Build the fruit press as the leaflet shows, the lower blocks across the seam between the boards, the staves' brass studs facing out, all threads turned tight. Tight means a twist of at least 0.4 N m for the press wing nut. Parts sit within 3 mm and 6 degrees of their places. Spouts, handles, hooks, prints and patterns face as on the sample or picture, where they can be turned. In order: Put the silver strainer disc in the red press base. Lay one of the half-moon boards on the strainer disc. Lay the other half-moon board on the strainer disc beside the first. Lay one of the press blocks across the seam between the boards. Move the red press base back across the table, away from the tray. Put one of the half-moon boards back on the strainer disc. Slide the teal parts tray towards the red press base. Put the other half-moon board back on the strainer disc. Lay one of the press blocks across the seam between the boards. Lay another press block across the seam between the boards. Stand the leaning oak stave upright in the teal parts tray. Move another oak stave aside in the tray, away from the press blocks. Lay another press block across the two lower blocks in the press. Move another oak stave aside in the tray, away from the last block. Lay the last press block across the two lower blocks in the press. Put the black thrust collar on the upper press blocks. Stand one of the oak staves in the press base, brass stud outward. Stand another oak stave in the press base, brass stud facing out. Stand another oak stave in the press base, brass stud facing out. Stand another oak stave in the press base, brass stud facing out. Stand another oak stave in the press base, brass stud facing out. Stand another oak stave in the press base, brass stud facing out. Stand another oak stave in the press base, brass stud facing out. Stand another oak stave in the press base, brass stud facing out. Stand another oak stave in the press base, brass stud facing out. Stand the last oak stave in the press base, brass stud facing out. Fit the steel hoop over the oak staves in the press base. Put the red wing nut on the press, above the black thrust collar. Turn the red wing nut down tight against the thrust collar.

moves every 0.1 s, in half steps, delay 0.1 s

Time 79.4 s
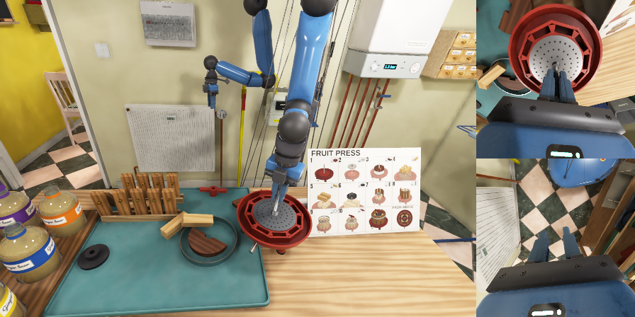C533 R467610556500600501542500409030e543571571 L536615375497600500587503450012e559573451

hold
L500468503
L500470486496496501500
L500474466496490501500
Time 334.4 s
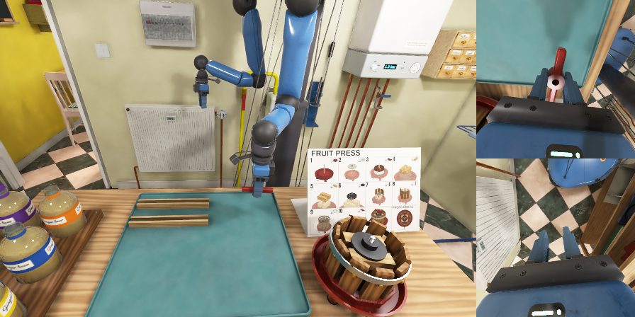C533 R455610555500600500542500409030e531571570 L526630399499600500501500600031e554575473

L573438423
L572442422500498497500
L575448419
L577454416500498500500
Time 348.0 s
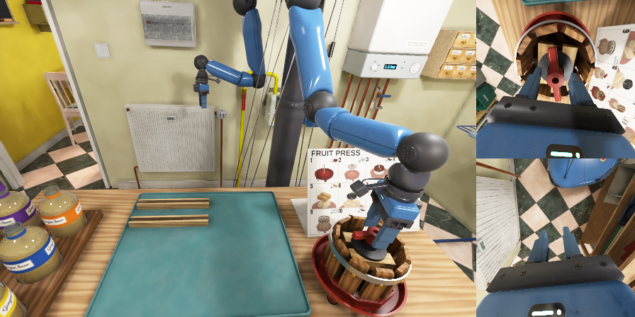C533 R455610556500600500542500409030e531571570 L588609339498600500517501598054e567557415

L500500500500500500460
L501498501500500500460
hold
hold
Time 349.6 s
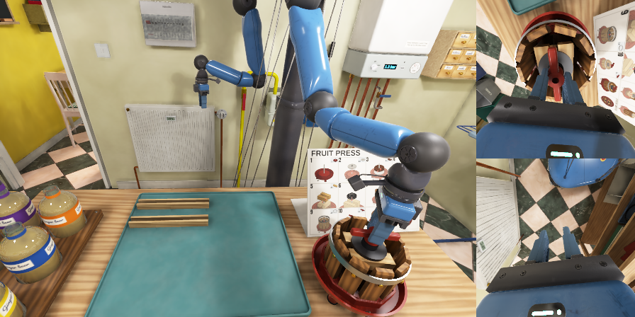C533 R455610556500600500542500409030e531571570 L588609339498600500546500589030e567557415

L499500499499592501500
L500500500499592501500
L500500500499594501500
L499500499499594501500
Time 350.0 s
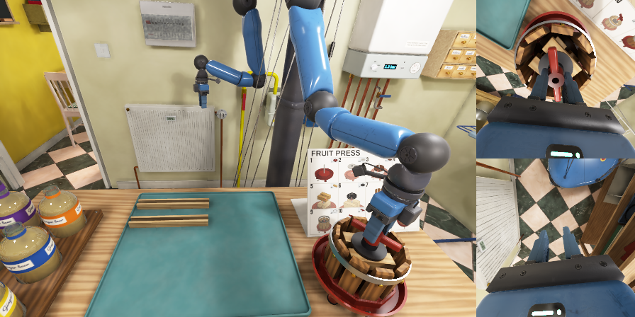C533 R455610556500600500542500409030e531571570 L588609339499600501592500539030e567557415

L499500499499592501500
L499500499499592501500
L500500500499594501500
L500500500499594501500
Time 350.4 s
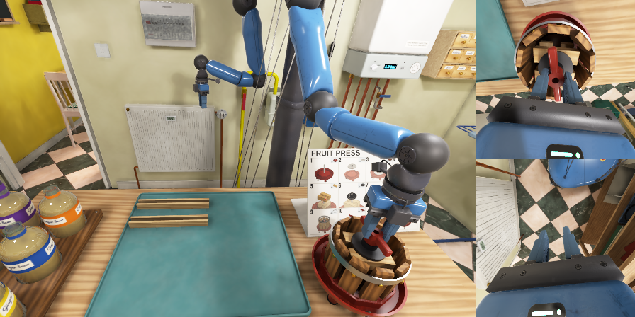C533 R455610556500600500542500409030e531571570 L588610339500600501595500470030e567557415

L500500500499592501500
L499500499499592501500
L499500499499594501500
L499500499499594501500
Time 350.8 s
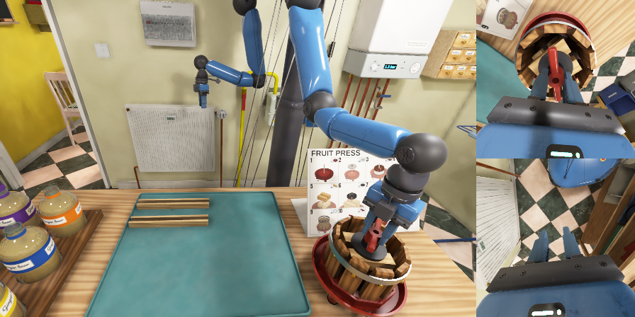C533 R455610556500600500542500409030e531571570 L589610339501600501553500415030e566557415

L499500499500592503500
L499500499500592503500
L500500500499592501500
L500500500499594501500
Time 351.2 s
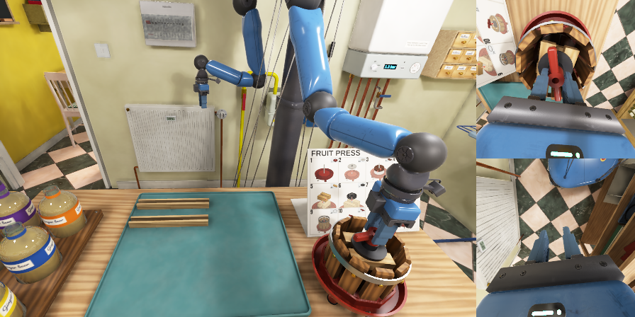C533 R455610556500600500542500409030e531571570 L589610339501600500485500401030e566557415

L499500499500594500500
L499500499500594500500
R500500500 L499500499500588500500
L500500500500500500500
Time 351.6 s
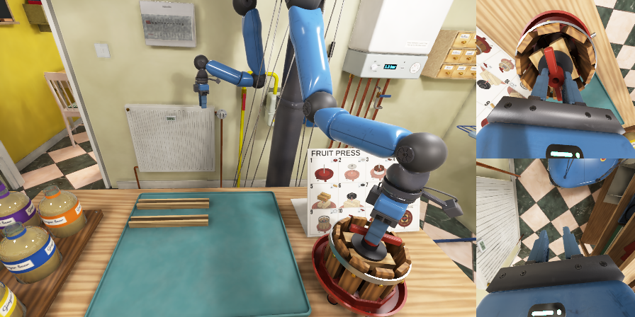C533 R455610556500600500542500409030e531571570 L588610339500600500425500434029e566557415

hold
hold
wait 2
L500500500500498500500
L500500500500510500500
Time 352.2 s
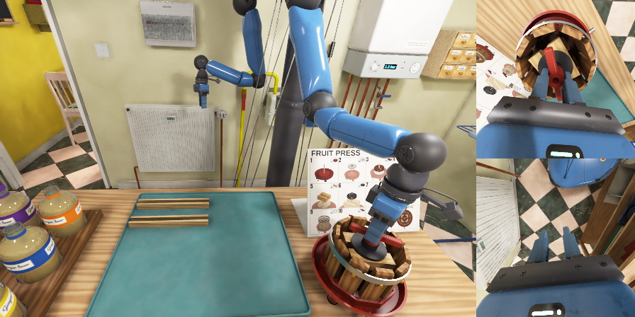C533 R455610556500600500542500409030e531571570 L588610339500600500424500435029e566557416

L500500500500520500500
L500500500500520500500
hold
hold
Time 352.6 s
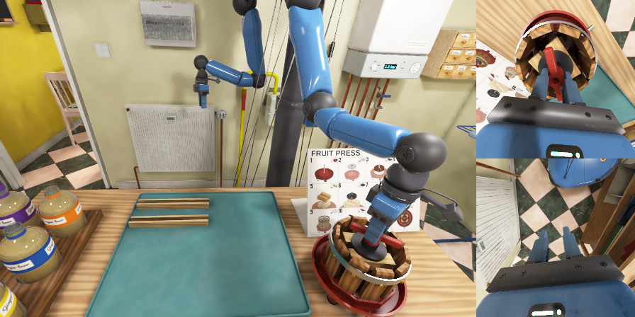C533 R454610555500600500542500409030e531571570 L588610339500600500419500441029e566557416

L500500500500506500523
hold
hold
hold
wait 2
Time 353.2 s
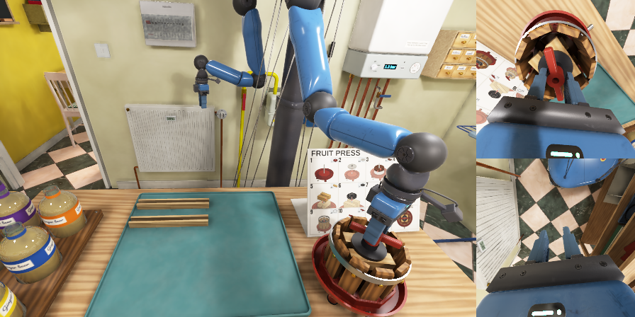C533 R455610555500600500542500409030e531571570 L588610339500600500418500442044e566557416

L500496500
L500482500
L500466500
L500454497
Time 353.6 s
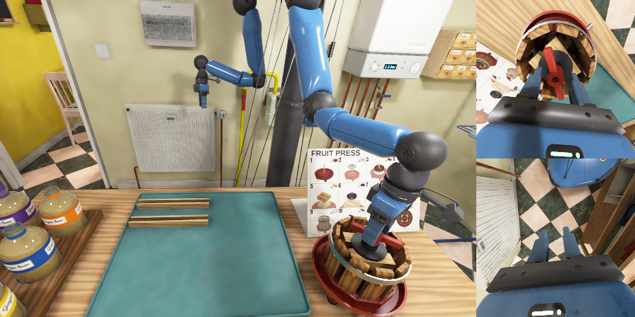C533 R455610555500600500542500409030e531571570 L588608339500600499417500444052e566557415

L503448492
L506440483
L507436479
L506448483
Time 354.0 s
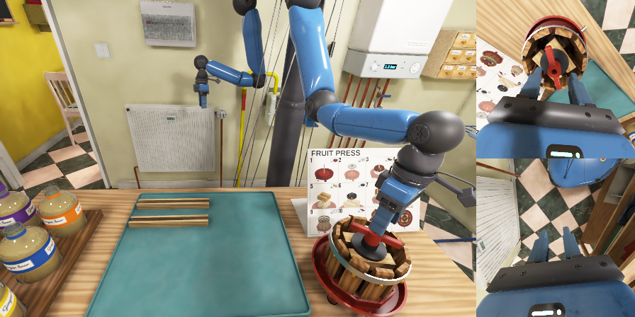C533 R455610556500600500542500409030e531571570 L589597337500600499417500444052e567555412

L503468489
L501482496
L501492499
hold
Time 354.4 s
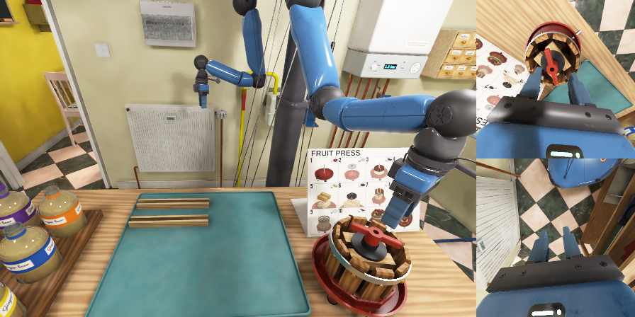C533 R455610555500600500542500409030e531571570 L590589334500600500417500444052e568551408

L500500500
hold
hold
hold
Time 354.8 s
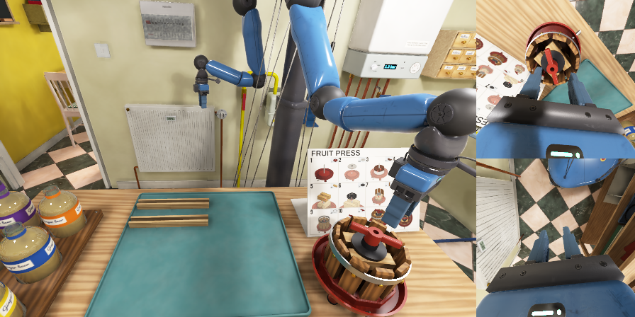C533 R455610555500600500542500409030e531571570 L590588334500600500417500444052e569551408

hold
hold
hold
hold
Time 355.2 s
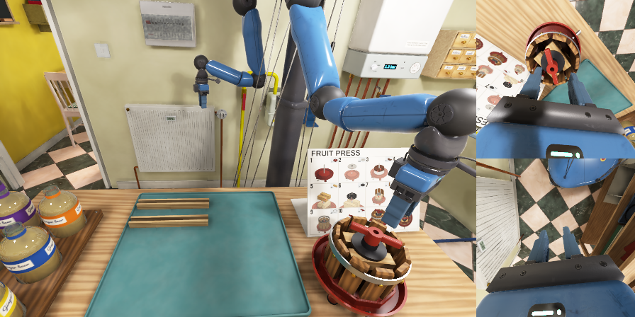C533 R455610555500600500542500409030e531571570 L590589334500600500417500444052e569551408

done
